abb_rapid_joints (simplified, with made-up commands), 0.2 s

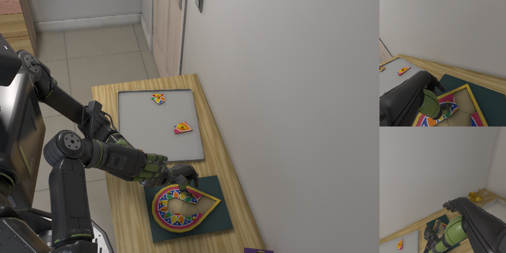R joints 105 48 -69 143 -112 91 -39, 387 -75 449, 33 66 -68, 87 -50 -6, 96, tips 15 -12 123, 21 106 124, 4 106 125, -13 107 122, -28 104 102. L joints 33 6 -54 83 -18 -88 116, 560 44 59, 43 -21 -88, -55 -84 -6, 19, tips 15 -23 124, 15 -68 125, 6 -45 70, -10 -42 61, -22 -40 55. Torso joints 394. Base. Camera 390 -673 1264, 12 63 -77, 99 -9 8
T_ROB_R: MoveAbsJ [104.6,48.1,-68.6,142.8,-112.0,91.1,-38.8], v10, fine, tool0;
T_ROB_R: g_MoveTo 96.0;
T_ROB_R: Set_thumb [14.9,-12.0,123.1];
T_ROB_R: Set_index [21.1,105.6,124.2];
T_ROB_R: Set_middle [3.9,106.3,125.3];
T_ROB_R: Set_ring [-12.5,106.7,121.6];
T_ROB_R: Set_little [-28.2,104.3,102.2];
T_ROB_L: MoveAbsJ [33.1,5.5,-54.0,83.1,-17.6,-88.0,115.6], v10, fine, tool0;
T_ROB_L: g_MoveTo 18.7;
T_ROB_L: Set_thumb [14.9,-22.9,124.5];
T_ROB_L: Set_index [15.0,-67.9,125.2];
T_ROB_L: Set_middle [6.4,-45.2,69.9];
T_ROB_L: Set_ring [-10.1,-41.5,61.1];
T_ROB_L: Set_little [-22.0,-39.9,55.4];
Set_torso [394.3];
Set_base [0.0,0.0,0.0];

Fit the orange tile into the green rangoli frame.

T_ROB_R: MoveAbsJ [104.6,48.0,-68.6,142.8,-112.0,91.1,-38.7], v10, fine, tool0;
T_ROB_L: MoveAbsJ [32.4,11.5,-51.8,90.6,-13.2,-86.7,110.1], v200, fine, tool0;
T_ROB_L: g_MoveTo 15.0;
T_ROB_L: Set_thumb [15.1,-25.7,124.5];
T_ROB_L: Set_index [15.3,-67.5,125.0];
T_ROB_L: Set_middle [6.4,-43.1,73.3];
T_ROB_L: Set_ring [-10.1,-41.5,63.2];
T_ROB_L: Set_little [-21.9,-40.3,57.1];
Set_base [0.1,0.0,0.0];
